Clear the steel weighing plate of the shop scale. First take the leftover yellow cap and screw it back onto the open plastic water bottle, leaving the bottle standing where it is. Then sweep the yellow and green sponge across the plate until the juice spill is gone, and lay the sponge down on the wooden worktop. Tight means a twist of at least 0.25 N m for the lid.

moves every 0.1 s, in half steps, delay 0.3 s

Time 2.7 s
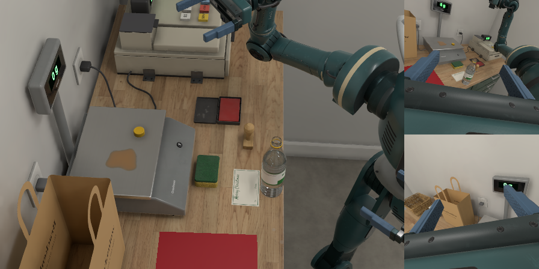C547 R491708532415507448448493585110e541773591 L586743436432507573572489569110e673793382

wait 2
R498502498
R494508497502498498500
R487514494505498495500
R483518490507496493500e496500497
R482522486507494493500e493500491
R478526483507494491500e493500491
R473532481509494489500e491502489
R471540477513492488500e491502489
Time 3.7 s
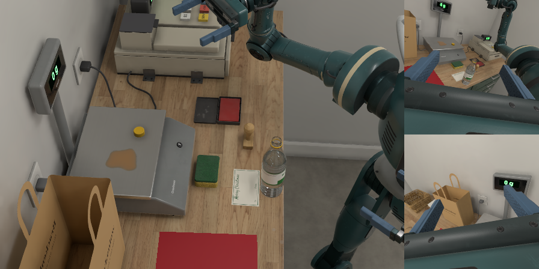C547 R489711530416512447446492584110e540773590 L586743436432507573572489569110e673793382

R470544473515490488500e491500489
R470548473514488486500e491500489
R468552470514488484500e488500485
R468558468516488486500e488498485
R469562466520486485500e488498485
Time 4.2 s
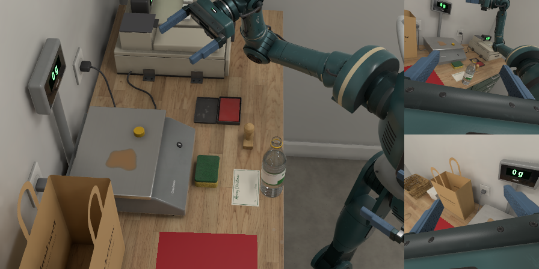C547 R481721524422526443439489579110e538773587 L586743436432507573572489569110e673793382

R471566465520484483500e486496482
R473568465520482483500
R475574463520482483500
R477576465522482483500e485494480
R480576468522482485500e488488485
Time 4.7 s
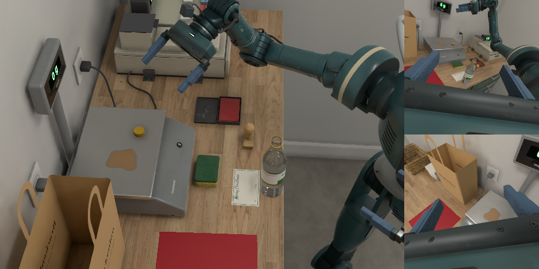C547 R473737515435547440428487568110e534773583 L586743436432507573572489569110e673793382

R482578470522482485500e488490483
R485578474522480485500e485488480
R487576479524480485500e485488478
R490576485524482485500e488484481
R491574491523482487500e490484485
